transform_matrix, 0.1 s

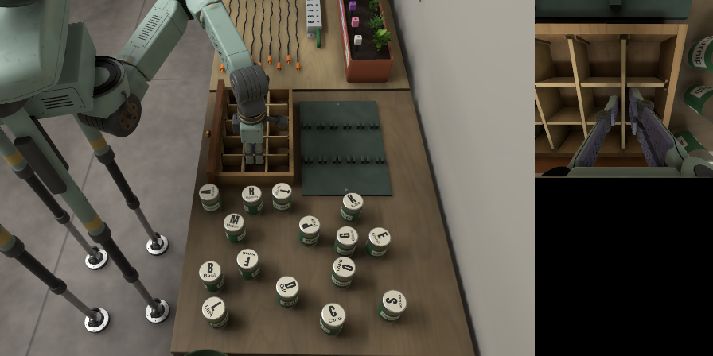R 554 -83 53, -1 0 -100, -22 -98 0, 18. Base. Camera 481 -780 930, 8 57 -82, 98 -19 -3
matrix: 0.976 -0.216 -0.005 0.554 -0.216 -0.976 0.000 -0.083 -0.005 0.002 -1.000 0.053; gripper: 0.018
base: 0.000 0.000 0.000

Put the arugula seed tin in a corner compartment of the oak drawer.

matrix: 0.973 -0.229 -0.004 0.552 -0.229 -0.973 -0.001 -0.085 -0.004 0.002 -1.000 0.089
